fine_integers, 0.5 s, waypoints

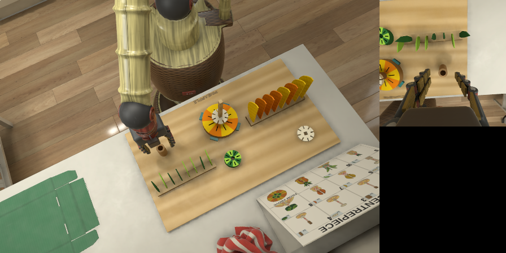R 495 -118 116, 1 1 -100, 30 -95 0, 69. Camera 780 29 1028, -34 -4 -94, 12 99 -8
49470,-11812,11553,-31015,-4732,-120,6891

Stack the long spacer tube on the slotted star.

49425,-11843,6692,-31018,-4736,-114,5191
